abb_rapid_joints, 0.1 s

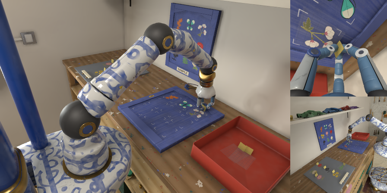R joints -2 49 -1 75 2 44 -1, 679 22 40, 21 2 -98, 98 3 21, 0, tips 0 -9 146, 7 5 146, -5 4 147. Torso joints 494. Base. Camera -36 -451 593, 49 69 -53, 82 -56 3
MoveAbsJ [-2.4,48.8,-1.2,74.8,2.3,44.2,-1.4], vmax, fine, tool0;
g_MoveTo 0.1;
Set_thumb [0.0,-9.3,146.4];
Set_index [6.9,4.8,146.1];
Set_middle [-5.2,3.8,146.6];
Set_torso [493.9];
Set_base [0.0,0.0,0.0];

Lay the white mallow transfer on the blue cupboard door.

MoveAbsJ [-2.5,49.0,-1.2,75.1,2.3,43.6,-1.4], vmax, fine, tool0;
g_MoveTo 0.0;
Set_thumb [0.0,-3.7,143.8];
Set_index [0.2,0.4,141.9];
Set_middle [2.4,-1.4,141.8];
Set_base [0.0,0.1,0.0];
